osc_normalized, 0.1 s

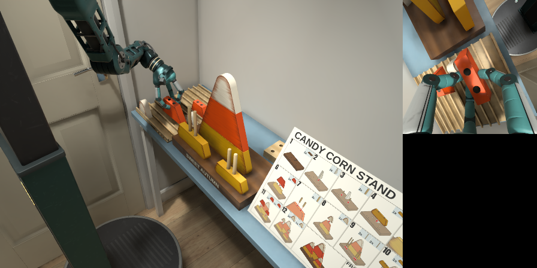R 425 93 110, 5 -35 -94, -40 85 -34, 27, tips 0 -20 150, 23 13 152, -17 10 150. Base. Camera -182 -746 780, 52 58 -63, 73 -68 -2

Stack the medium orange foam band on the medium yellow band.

[0.005, -0.045, 0.100, 0.000, 0.000, 0.000, 0.84, 0.000, 0.000, 0.000, 0.000, 0.000, 0.000, 0.000, 0.000, 0.000, 0.000, 0.000, 0.000]
